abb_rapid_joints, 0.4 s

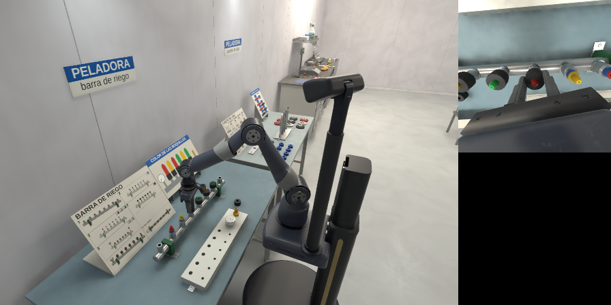R joints -25 40 77 0 62 -168, 515 212 115, 1 1 -100, -23 97 0, 35. Torso joints 505. Base. Camera -69 985 925, 38 -80 -47, -90 -43 -1
MoveAbsJ [-24.9,40.3,76.6,0.2,62.5,-168.3], vmax, fine, tool0;
g_MoveTo 35.2;
Set_torso [505.4];
Set_base [0.0,0.0,0.0];

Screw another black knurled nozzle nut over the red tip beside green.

MoveAbsJ [-24.9,40.4,76.5,0.1,62.6,-137.4], vmax, fine, tool0;
g_MoveTo 27.3;
